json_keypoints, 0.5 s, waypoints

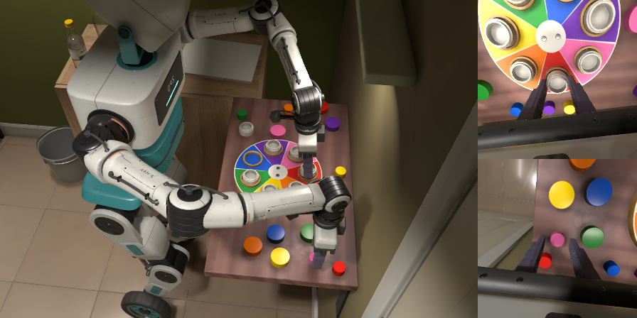R 590 -259 41, -1 0 -100, -12 99 0, 50. L 532 7 52, 12 1 -99, -12 99 0, 44. Base. Camera 527 -854 1094, -14 62 -77, 97 22 0
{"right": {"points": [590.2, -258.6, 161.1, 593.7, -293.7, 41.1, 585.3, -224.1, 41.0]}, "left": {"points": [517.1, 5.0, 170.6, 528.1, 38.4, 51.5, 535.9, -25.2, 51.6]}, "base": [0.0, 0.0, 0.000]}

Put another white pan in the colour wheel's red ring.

{"right": {"points": [589.9, -258.5, 148.4, 593.6, -293.5, 28.5, 585.2, -223.9, 28.4]}, "left": {"points": [516.9, 5.2, 160.2, 528.5, 34.7, 41.1, 535.4, -21.2, 41.3]}}
